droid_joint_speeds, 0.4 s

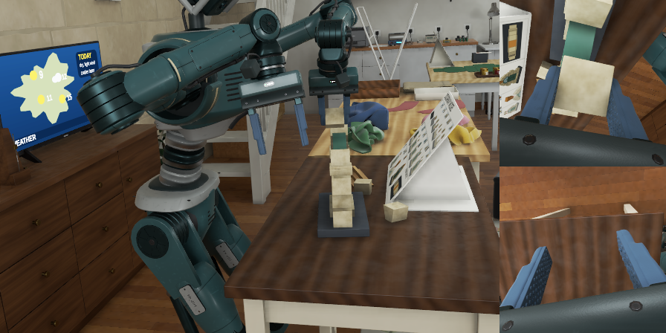R joints 118 89 -92 138 -87 107 -50, 304 -365 290, 19 -19 -96, -98 -14 -17, 66. L joints 111 8 -97 101 111 -98 8, 351 10 260, -3 28 -96, -99 -13 0, 43. Torso joints 414. Base. Camera 522 -1350 522, -27 93 -26, 96 26 -7

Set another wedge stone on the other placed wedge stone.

[0.00, 0.00, 0.00, 0.00, 0.00, 0.00, 0.00, 0.40, -0.10, -0.22, -0.04, -0.29, -0.08, 0.02, -0.06, 0.68, 0.000, 0.000, 0.000, 0.000]
